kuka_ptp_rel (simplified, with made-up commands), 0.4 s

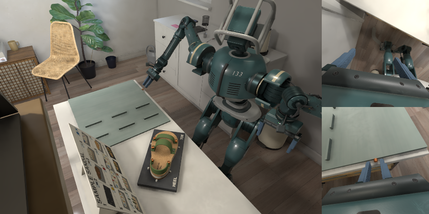R joints 56 130 -113 117 61 11 23, 196 -583 38, 70 -14 -70, -20 -98 0, 26. L joints 104 90 -72 135 114 -112 49, 258 343 252, 0 0 -100, 0 -100 0, 110. Torso joints 354. Base. Camera 939 472 876, -50 -59 -63, -75 66 -2

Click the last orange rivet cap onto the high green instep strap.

R: PTP_REL {A1 4.58, A2 -2.17, A3 -2.19, A4 -1.79, A5 0.84, A6 -2.40, A7 -1.84}
L: PTP_REL {A1 0.00, A2 0.06, A3 0.00, A4 0.00, A5 -0.01, A6 0.01, A7 -0.06}
